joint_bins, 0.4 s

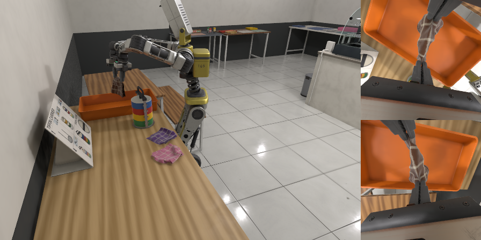R joints 97 13 -92 66 -83 84 103, 552 -29 245, 9 13 -99, 77 62 15, 2. L joints 118 18 -117 93 107 -69 16, 483 57 245, 17 0 -98, -77 -63 -13, 3. Torso joints 445. Base. Camera 85 1609 760, 0 -88 -48, -100 1 0

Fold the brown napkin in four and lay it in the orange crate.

124 116 127 98 119 111 133 8 120 122 123 99 117 133 86 0 128 128 128 128
